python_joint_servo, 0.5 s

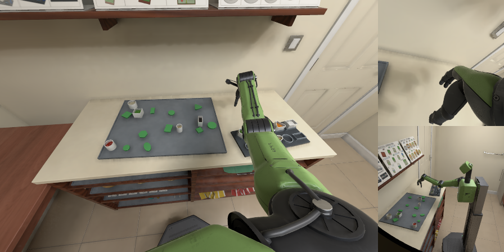R joints 55 31 48 -74 30, 658 -530 97, -1 0 -100, 63 -78 -1, 74, tips 15 2 125, 24 91 125, 6 91 125, -10 40 66. Torso joints 689. Base. Head -18 48. Camera 125 -26 592, 64 -21 -74, -31 -95 0
arm.servo_j([0.960, 0.549, 0.840, -1.298, 0.520])
arm.gripper.move(0.074)
arm.move_thumb(0.015, 0.002, 0.125)
arm.move_index(0.024, 0.091, 0.125)
arm.move_middle(0.006, 0.091, 0.125)
arm.move_ring(-0.010, 0.040, 0.066)
torso.move(0.689)
base.move(0.000, 0.000, 0.000)
head.move(-0.315, 0.839)

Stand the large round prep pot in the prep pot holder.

arm.servo_j([0.958, 0.548, 0.849, -1.305, 0.522])
arm.move_thumb(0.014, 0.002, 0.125)
arm.move_index(0.023, 0.091, 0.125)
base.move(0.035, 0.005, 0.307)
head.move(-0.312, 0.840)
